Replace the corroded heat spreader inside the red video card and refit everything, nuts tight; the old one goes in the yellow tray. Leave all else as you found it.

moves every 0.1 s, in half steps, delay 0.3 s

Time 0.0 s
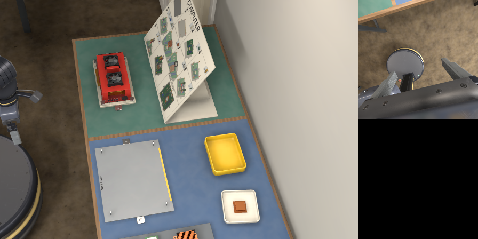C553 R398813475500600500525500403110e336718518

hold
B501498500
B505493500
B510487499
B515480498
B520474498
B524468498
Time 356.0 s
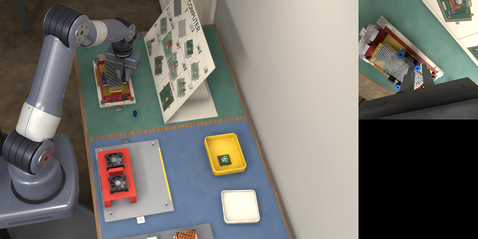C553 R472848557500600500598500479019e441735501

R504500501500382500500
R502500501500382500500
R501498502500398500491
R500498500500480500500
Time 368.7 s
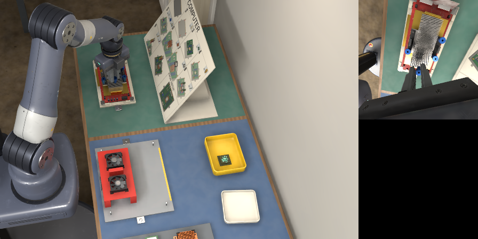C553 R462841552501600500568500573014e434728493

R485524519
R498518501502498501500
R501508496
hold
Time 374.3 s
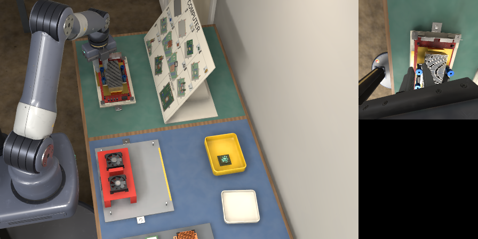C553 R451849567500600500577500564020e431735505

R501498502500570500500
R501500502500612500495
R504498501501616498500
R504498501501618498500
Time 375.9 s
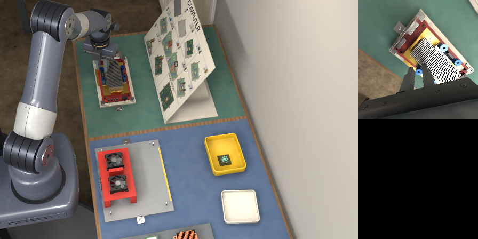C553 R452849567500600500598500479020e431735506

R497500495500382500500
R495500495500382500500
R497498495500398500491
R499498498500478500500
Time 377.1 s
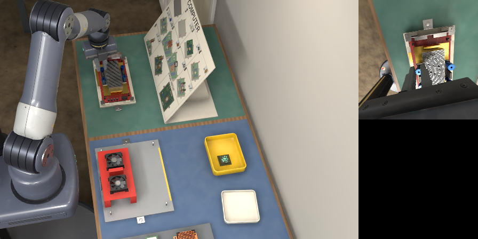C553 R451848567500600500597500525013e431735505

R504500495500604500500
R501500496500564500500
R501500498500522500500
hold
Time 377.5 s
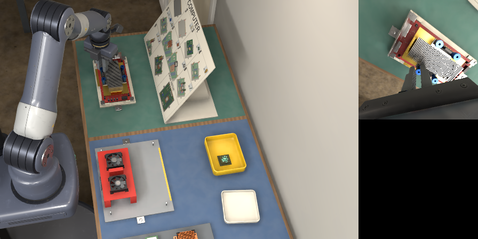C553 R452848567500600500584500445013e431735505

hold
R498500499500454500507
R496500499500406500500
R496498501500390500500
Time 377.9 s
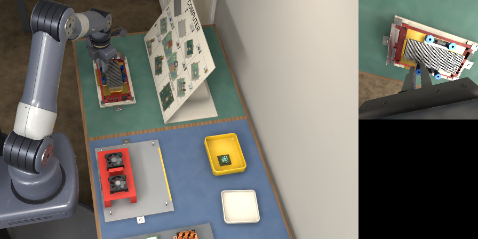C553 R452848567500600500572500430013e432735505

R496496499500390500500
R496498499500390500500
R495498496500390500500
R495500496500390500500
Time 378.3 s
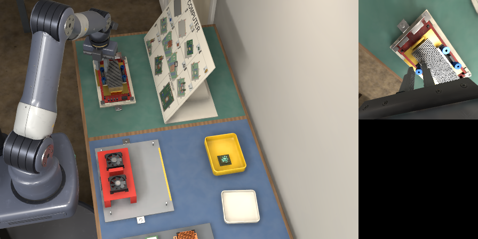C553 R452848567500600500599500489020e431735506

R497498495500390500500
R498498493500388500500
R498498493500404500491
R499500498500486500500
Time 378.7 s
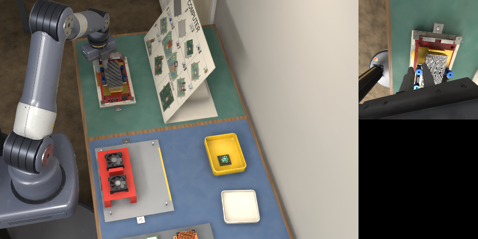C553 R451848567500600500575500566020e431735505

R501500502500572500500
R501500502500612500495
R504500501500618500500
R504500501502618501500
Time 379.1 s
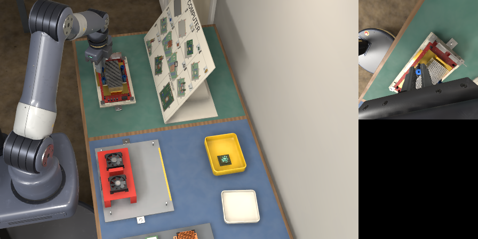C553 R451848566500600500548500588014e431735505

R504500499502618501500
R504500499500618500500
R505500497500618500500
R505500497500618500500
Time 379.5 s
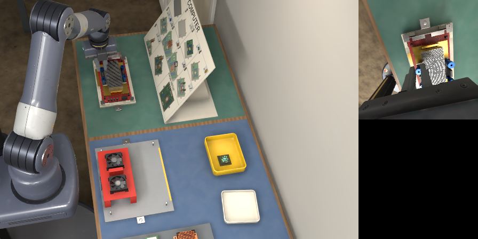C553 R451848567500600500598500518014e431735505

R503500497500602500510
R501500498500518500506
R498498499500430500500
R496498501500390500500
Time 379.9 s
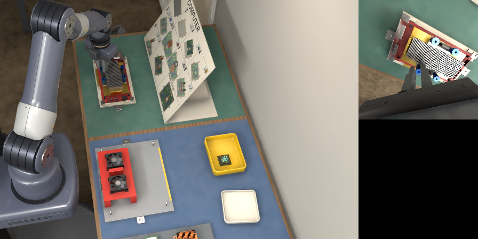C553 R452848567500600500576500435015e432735505

R494498500500380500500
R494498498500382500500
R497498497502382501500
R497498495502382501500
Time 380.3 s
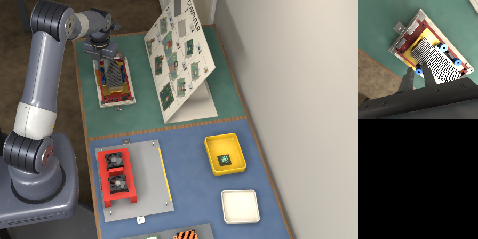C553 R452849567500600500598500479021e431735506

R495498495500382500500
R495500495500382500500
R497500495500396500491
R501498498500482500500
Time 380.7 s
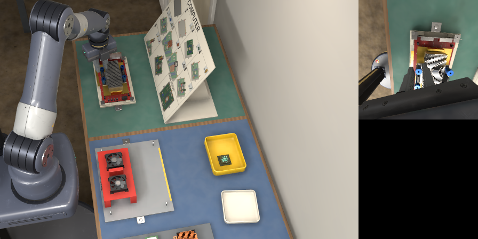C553 R451848567500600500578500563020e431735505

R502498501500570500500
R504498501500610500500
R504498501500616500500
R504498499501618498497
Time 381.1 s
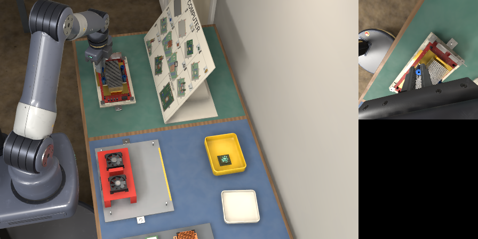C553 R451848566500600500549500587013e431735505

R504498499501618498497
R505498497500620500497
R505498497500620500497
R504498495500618500497
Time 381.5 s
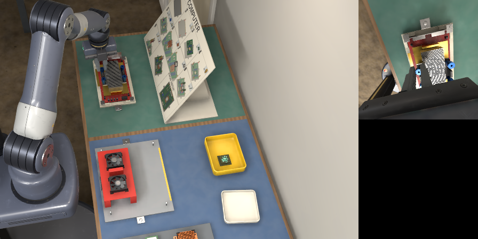C553 R451848567500600500598499518013e431735505

R504498495500600500507
R501498498500516500500
R498498499500430500500
R494498500500390500500
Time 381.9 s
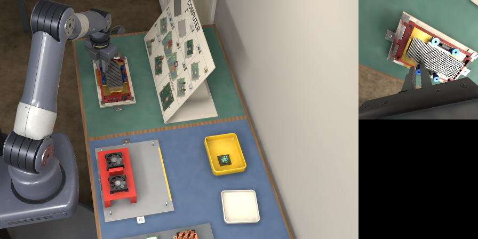C553 R452849567500600500576500435013e431735505

R494498500500382500500
R494500498500382500500
R497500497500382500500
R497498497500382500500
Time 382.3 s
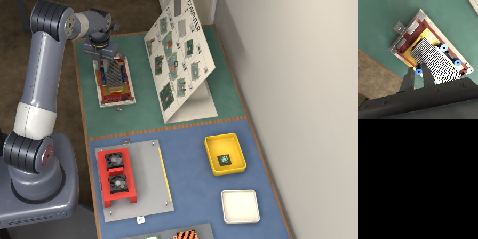C553 R452848567500600500598500480020e431735505

R495498495500382500500
R495498495500382500500
R497498495500400500491
R501500498500478500500
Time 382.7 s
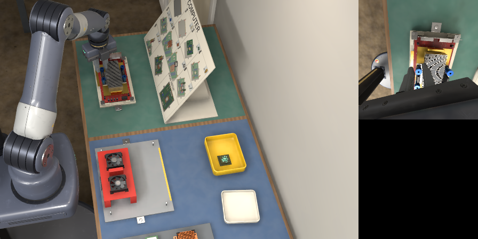C553 R451848567500600500577500564020e431735505

R502500501500564500500
R504500501500604500495
R504500501500610500500
R504500499500610500500
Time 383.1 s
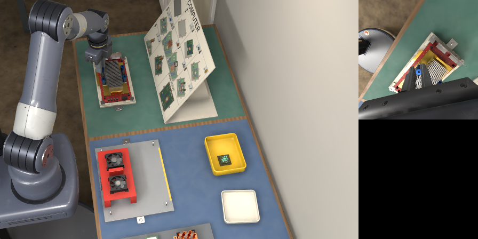C553 R450848566500600500540500592014e431735505

R504500499500610500500
R505500497500610500500
R505500497500610500500
R503500497500610500500
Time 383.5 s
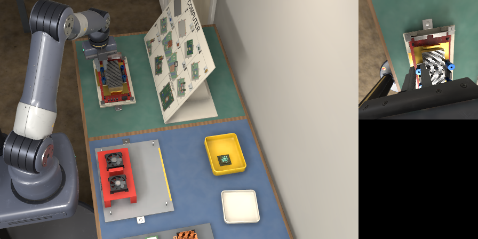C553 R451848567500600500597500525014e431735505

R504500495501602498500
R501500496500564500500
R501500498500522500500
hold
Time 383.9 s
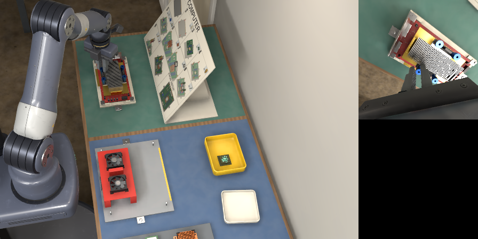C553 R452848567500600500583500445014e432735505

hold
R498500499500454500510
R496500499500406500506
R496498499500390500500
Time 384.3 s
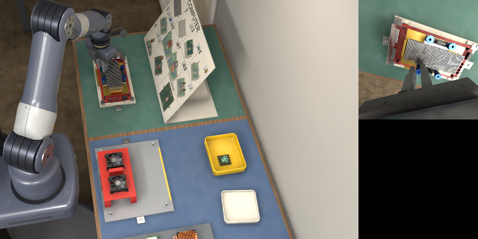C553 R453848567500600500572500430014e432735505

R496498499500390500500
R494498498500390500500
R494498498500390500500
R497498497500390500500
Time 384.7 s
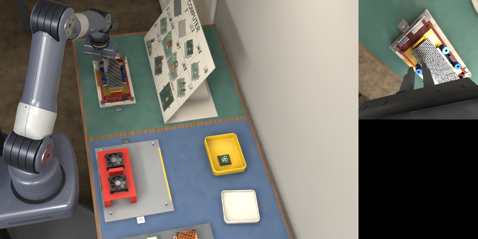C553 R452849567500600500598500479020e431735506

R497498495500388500500
R498498493500390500500
R498500493500404500491
R499500498500486500500
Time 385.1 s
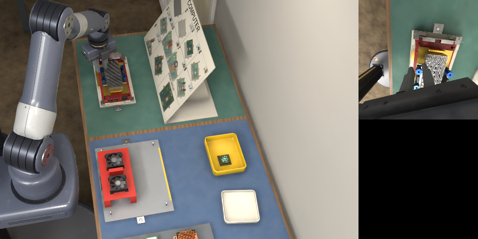C553 R451848567500600500575500566020e431735505

R501498502500572500500
R501498502500610500500
R504498501502618501500
R504498501502620501497
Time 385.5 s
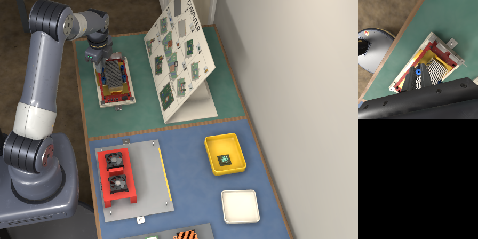C553 R451848566500600500548500588013e431735505

R504498499500620500497
R504498499500618500497
R505498497500618500497
R505498497500618500497
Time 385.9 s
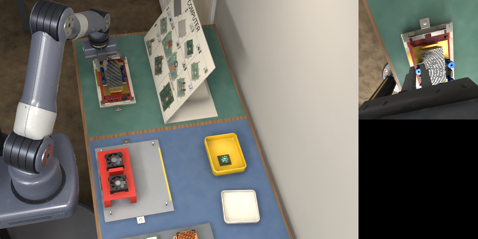C553 R451848567500600500598500518013e431735505

R503498497500602500507
R501498498501518498500
R498498499500428500500
R496498501500390500500
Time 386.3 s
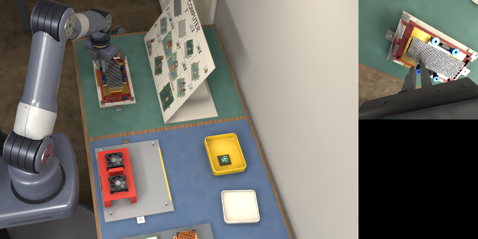C553 R452849567500600500576500435013e432735505

R496500499500384500500
R494500498500382500500
R495498496500382500500
R495498496500382500500
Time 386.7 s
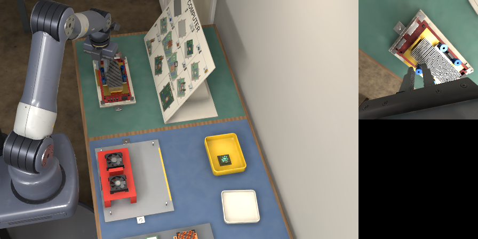C553 R452848567500600500598500479020e431735505

R495498495500382500500
R497500495500382500500
R497500495500398500491
R499500498500480500500
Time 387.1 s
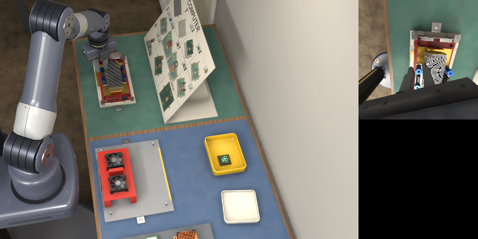C553 R451848567500600500577500563020e431735505

R502498501500570500500
R504498501500610500495
R504498501500618500500
R504498499500620500500
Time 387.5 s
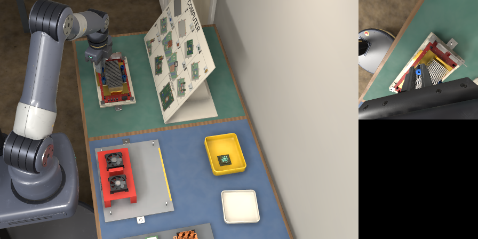C553 R450849566500600500548500588014e431735505

R504498499500620500500
R505498497500618500500
R505498497501618498500
R505498495501618498500
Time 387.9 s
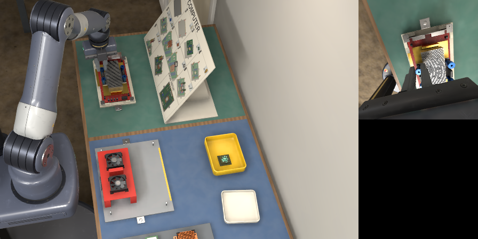C553 R451849567500600500598500518014e431735506

R504498495500602500510
R501498498500518500506
R498498501500430500500
R494498500500390500500
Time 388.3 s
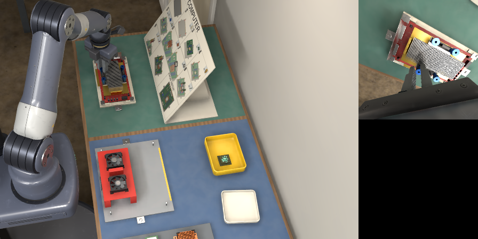C553 R452849567500600500576500435015e432735505

R494498498500382500500
R496498499500382500500
R497498497500382500500
R495500496500382500500
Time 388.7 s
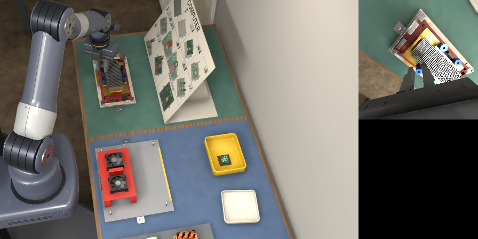C553 R452848567500600500598500479020e431735506

R495500495500382500500
R495498495500380500500
R497498495500396500491
R499498498500478500500
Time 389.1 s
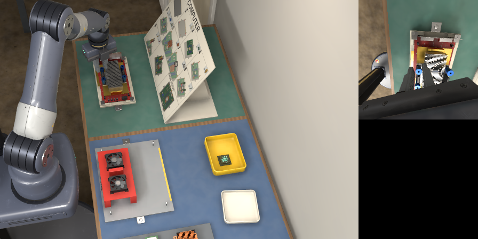C553 R451849567500600500578500563020e431735505

R502500501500564500500
R504498501500604500500
R504498501500610500500
R504498499500610500497
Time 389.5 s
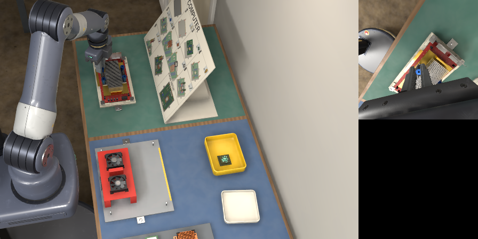C553 R450848566500600500547500588013e431735505

R504498499500610500497
R505498497500612500497
R505498497501610498497
R505498497501612498500
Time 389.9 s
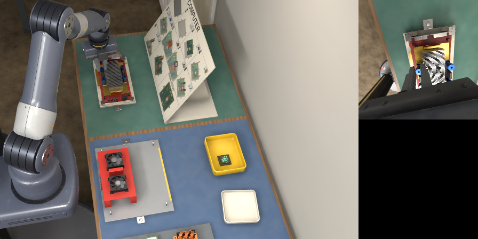C553 R451848567500600500597500525013e431735506

R504498495500602500500
R503498497500564500500
R501498496500524500500
hold
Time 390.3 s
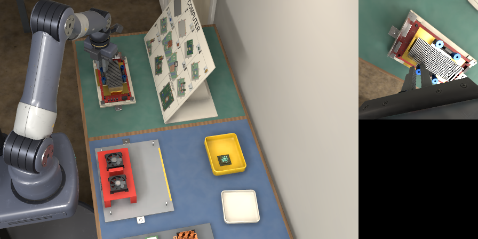C553 R452848567500600500584500445013e431735505

hold
R498498499500452500507
R496498501500406500500
R494498500500390500500
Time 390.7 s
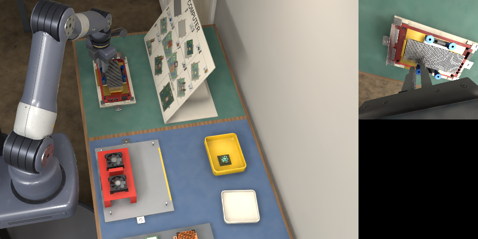C553 R453848567500600500571500430013e432735505

R494500498500388500500
R497500497500390500500
R497498497500390500500
R495498496500390500500
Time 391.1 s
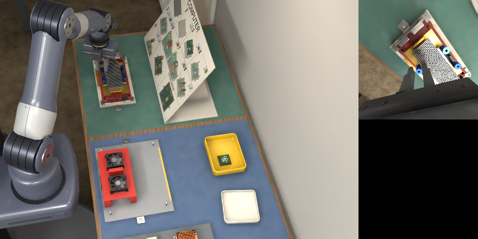C553 R452848567500600500599500489020e431735506

R495498495500388500500
R497498495500390500500
R499500496500404500491
R499500498500486500500
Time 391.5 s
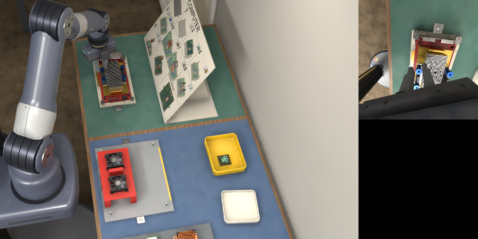C553 R451848567500600500575500566020e431735505

R502498501500572500500
R502498501500612500496
R504498501500620500496
R504498499500618500505
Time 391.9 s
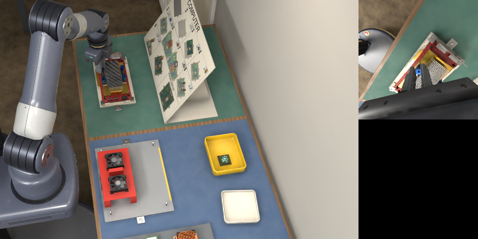C553 R451848566500600500548500588014e431735505

R504498499500618500500
R504498499500618500500
R505498497501618498500
R505498497501616498500
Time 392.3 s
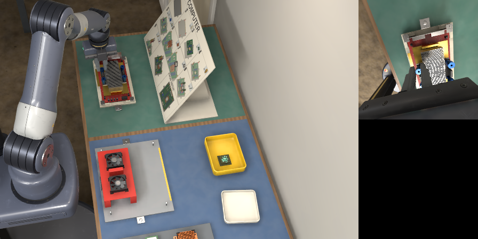C553 R451848567500600500598500518014e431735505

R504498495500602500510
R501498498500520500506
R498498499500430500500
R496500501500390500500
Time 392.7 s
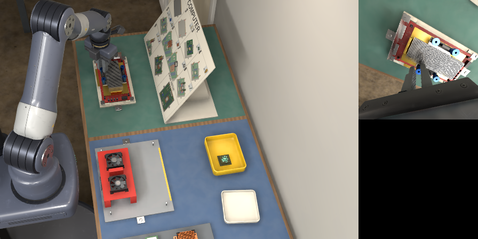C553 R452848567500600500577500436015e431735505

R494500500500382500500
R494498498500380500500
R495498496500380500500
R495498496500382500500
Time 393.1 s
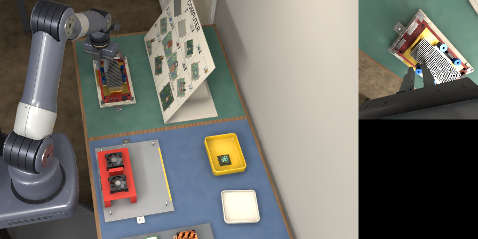C553 R452849567500600500598500479020e431735506

R495498495500384500500
R498498493500382500500
R497500495500398500491
R501500498500482500500
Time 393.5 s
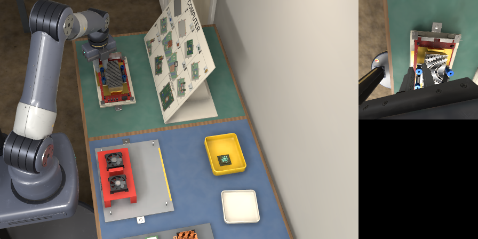C553 R451848567500600500584500555020e431735505

R502500501500570500500
R504498501500610500500
R504498501502618501500
R504498499502618501497
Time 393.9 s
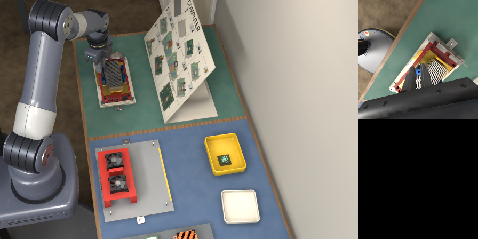C553 R450848566500600500548500588013e430735505

R504498499500620500497
R505498497500620500497
R505498497500618500497
R504498495500616500497
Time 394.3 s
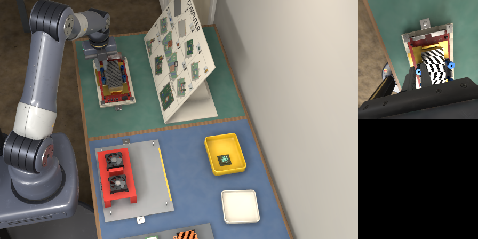C553 R451848567500600501598500518013e431735505

R504498495500602500507
R501498496500520500500
R496498499500430500500
R494500500500390500500
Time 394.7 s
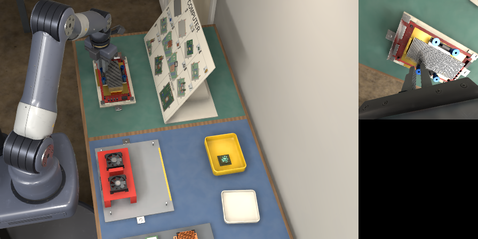C553 R452848567500600500577500436013e431735505

R494500500500382500500
R496498499500382500500
R496498499500382500500
R495498496500382500500
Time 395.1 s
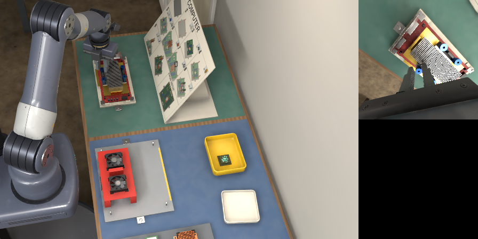C553 R452849567500600500598500479020e431735505

R495498495500380500500
R497498495500382500500
R497500495500398500491
R499500498500478500500
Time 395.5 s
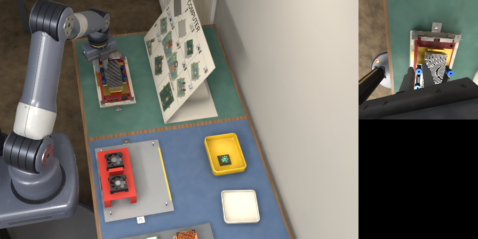C553 R451848567500600500584500554020e431735505

R502498501500564500500
R504498501500604500495
R504498501500610500500
R504498499500610500500
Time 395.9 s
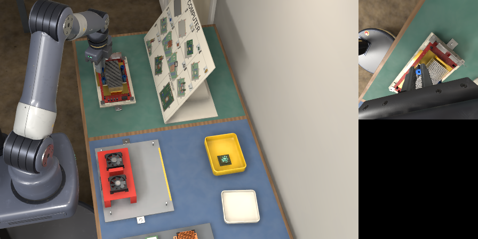C553 R450849566500600500547500588014e431735505

R504498499500610500500
R505498497500612500500
R505498497500612500500
R505498495500612500500
